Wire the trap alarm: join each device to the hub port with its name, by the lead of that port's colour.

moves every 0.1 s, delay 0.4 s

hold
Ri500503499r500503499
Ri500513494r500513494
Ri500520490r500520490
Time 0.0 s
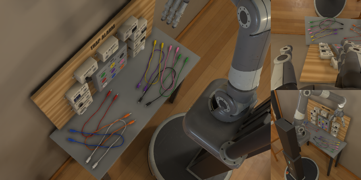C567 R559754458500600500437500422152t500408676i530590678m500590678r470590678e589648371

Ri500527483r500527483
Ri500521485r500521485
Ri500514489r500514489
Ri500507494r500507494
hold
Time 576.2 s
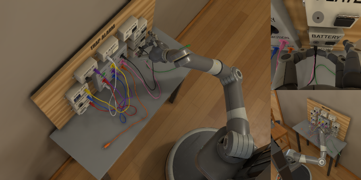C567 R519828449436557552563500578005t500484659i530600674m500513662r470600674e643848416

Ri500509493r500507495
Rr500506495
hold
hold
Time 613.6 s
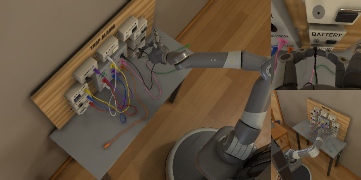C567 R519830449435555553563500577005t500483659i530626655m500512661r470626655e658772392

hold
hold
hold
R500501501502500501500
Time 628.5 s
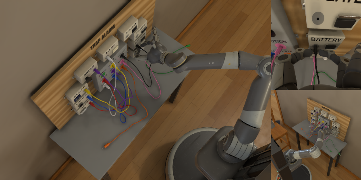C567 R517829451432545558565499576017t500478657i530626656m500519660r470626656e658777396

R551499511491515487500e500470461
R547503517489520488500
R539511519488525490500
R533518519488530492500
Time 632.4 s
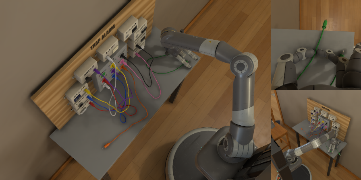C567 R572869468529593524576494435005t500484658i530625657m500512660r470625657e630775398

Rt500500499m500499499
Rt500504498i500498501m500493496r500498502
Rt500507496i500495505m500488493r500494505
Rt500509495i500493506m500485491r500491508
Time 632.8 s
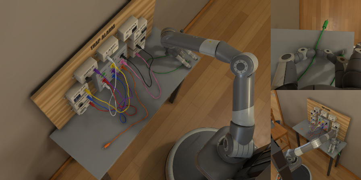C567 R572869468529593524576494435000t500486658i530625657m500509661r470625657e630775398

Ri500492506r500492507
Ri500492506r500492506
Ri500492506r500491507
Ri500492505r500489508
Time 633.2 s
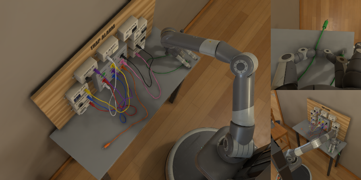C567 R572869468529593524576494435000t500487658i530622659m500507660r470623659e630775398

Ri500492505
Ri500492505
R499502501i500492505
R497501497i500493504
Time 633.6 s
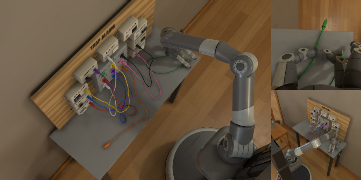C567 R573869468530593523576492435000t500487658i530613666m500507660r470617663e629775398

R494499493502498501500i500496502
R491498487503496501500r500495504e505492494
R491497482503494501500i500498501e506489492
R492498478503493501500e506487490
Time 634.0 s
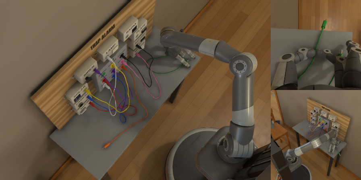C567 R573869468530593522576491435000t500487658i530603673m500507660r470614666e629775398

R488498474502492501500t500509495e504487489
R486498473502491500500t500510494i500499500m500486491e502488490
R492498480502491499500
R497499486501493500500i500499500
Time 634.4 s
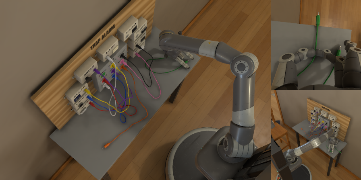C567 R571867463530592525579491440000t500487658i530599675m500507661r470608670e630772396

R497499489501495500500i500498501
Rt500507496i500497501m500489494
R499500498t500505497m500493496
hold
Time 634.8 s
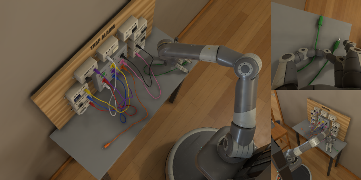C567 R567867453527591531587491451000t500487658i530597676m500507660r470608670e631768392

hold
Ri500501500
hold
hold
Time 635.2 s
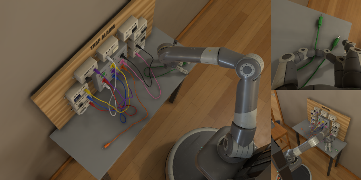C567 R566866451526591533589491455000t500487659i530594677m500507661r470607671e631766391

Rt500504497i500503498m500494496r500502498
Rt500498498i500514492m500502498r500508494
Rt500492499i500522487m500511499r500511492
Rt500490500i500521487m500514500r500518486
Rt500491500i500515489m500512501r500513489
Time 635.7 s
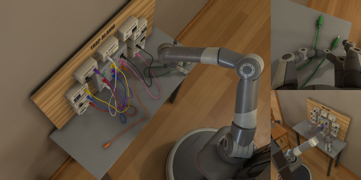C567 R566866450526591533589491455000t500487659i530595677m500507661r470607671e631766391

Rt500495500i500510492r500508493
Rt500498500m500502500
Rr500502498
hold
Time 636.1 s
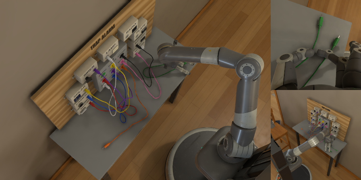C567 R566866450526591533589491455012t500481658i530615665m500516660r470616664e631766391

hold
hold
hold
hold
R500499500
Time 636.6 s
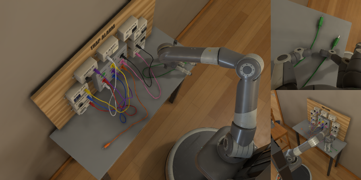C567 R566866450526591533589491455023t500476658i530625657m500522660r470625657e631766391

R500498500
R500496500
R501493501
R502489503
R505487506501500499500
R509488511503500498500
R512492515509501494500e495497497
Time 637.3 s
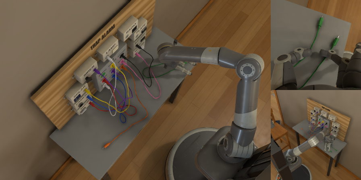C567 R566865450526591533589491455023t500476658i530625657m500522660r470625657e632766390

R512498516518503488500e480498497
R509502515522503484500
R507503512522502484500
R506502510519501486500
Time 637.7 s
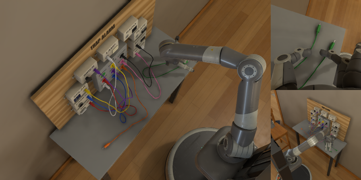C567 R569860454528589536588491454023t500476658i530625657m500522660r470625657e632764388

R504502507515501489500
R501502504510501492500
hold
R500500500
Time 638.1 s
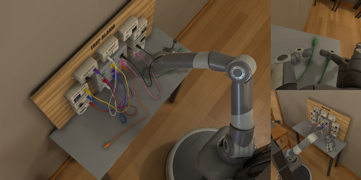C567 R573860461547566559584487448022t500476658i530625657m500522660r470625657e621764387

hold
hold
hold
R502503505500504500500t500501500e497508506
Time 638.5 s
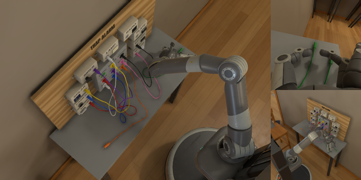C567 R574860463553554565582486445022t500476658i530625657m500522660r470625657e613766387

R505508510501509500500t500503499i500499501m500496499r500499501e492515511
R509513515501508500500t500502500i500500499m500498500r500501500
R511514515500504500500t500503499i500499501m500496498r500498502
R510512512t500499500i500501499m500500501r500499500
R507509508t500500501r500500499
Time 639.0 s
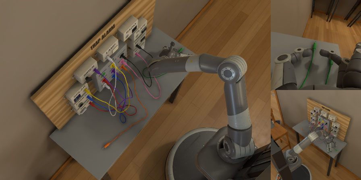C567 R575861464555554563580486442022t500476658i530625657m500522660r470625657e612767388

R503504504500500500500t500500501m500501501r500504496
Ri500502498r500501500
hold
Rr500501499
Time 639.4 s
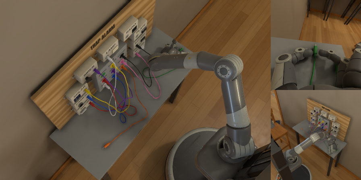C567 R579867470559554560576486437018t500478657i530625657m500519660r470621660e611773393

Rt500505500i500502498m500496500r500503497
Rm500495500
Rt500505500m500495500
Rt500504500m500495500
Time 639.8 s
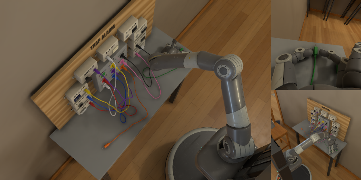C567 R580867471560554559576486437018t500478658i530623659m500519660r470622659e611774394

Rt500504500m500495500
Rt500504500m500495500
Rt500501498i500502498m500496497r500499501
Rt500505495i500499501m500489492r500494505
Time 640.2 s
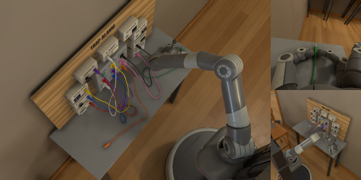C567 R580867471559554560576486437008t500483658i530622659m500514660r470625657e611774394

R501501500t500510493i500495504m500482488r500493506
Rt500510494i500492506m500484490r500492506
Rt500511493i500491507m500483489r500492506
Ri500492506m500482489r500492506
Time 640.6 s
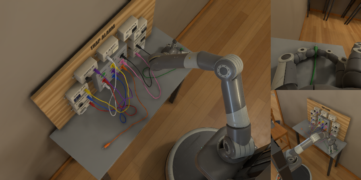C567 R579867471559554560576486437006t500484659i530621660m500513661r470624657e611774394

Rt500512492i500492505m500480488r500492506
Rt500512493i500496502
Ri500497502r500492506
R499499500t500514491i500495503m500477485
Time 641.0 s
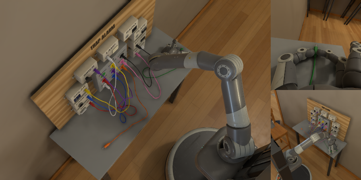C567 R580867470560554559576485437006t500484658i530613667m500513660r470620660e611774394

R499487500501499501500t500518488m500472480r500492506
R499473498501497502500i500497501m500472479r500492505e511483489
R498457494501492502500i500497501m500473481r500492505e521472480
R496447490501487502500t500515491i500495502m500477485r500492505e528464470
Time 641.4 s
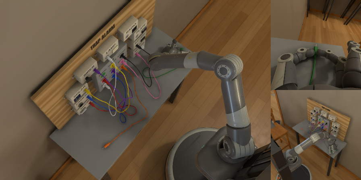C567 R580867470560554559576485437006t500484658i530607671m500512661r470618662e611774394

R493443485501482503500t500512493i500492504m500482489r500492505e534458460
R492446482500478503500m500481488r500492505e537458452
R491455482500478502500t500514491m500478485r500491504e532465451
R491465484499480502500t500516490m500475483r500493503e525473453
